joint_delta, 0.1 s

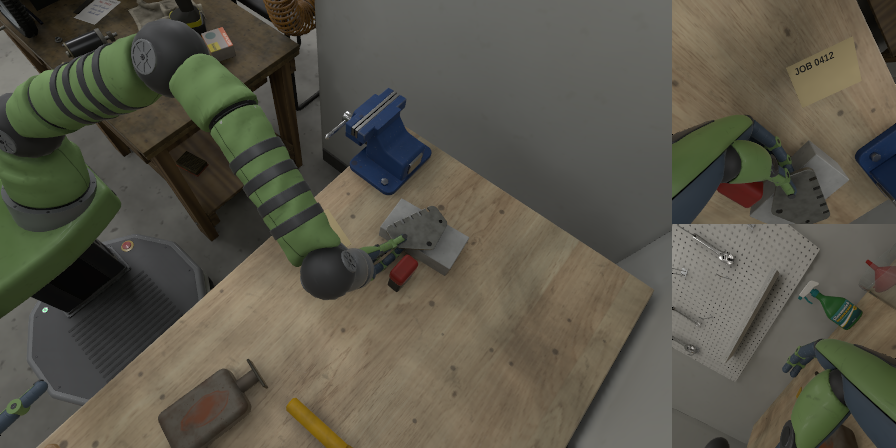R joints -11 26 2 134 -24 -58 81, 601 19 224, 31 95 -2, 95 -31 -2, 118, tips 15 -28 141, 23 110 144, 6 110 144. L joints 28 47 27 76 97 -72 109, 707 580 61, 14 95 -29, 4 28 96, 0, tips 15 -37 146, 23 -52 144, 6 -52 145. Torso joints 452. Camera 839 259 748, -32 34 -88, 73 68 0

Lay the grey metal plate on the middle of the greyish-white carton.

L512506513487527505476500t505474496i498515493m499512494
